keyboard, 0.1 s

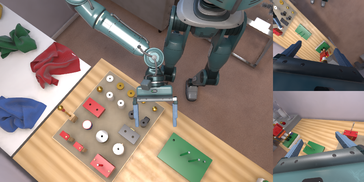R 59 702 143, 4 45 -89, -99 13 2, 110. L 406 451 131, 0 100 0, 99 0 -10, 110. Base. Camera 1767, 0 94 34, 100 0 0

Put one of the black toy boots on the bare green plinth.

R> a14 f17 w12 i3 e5
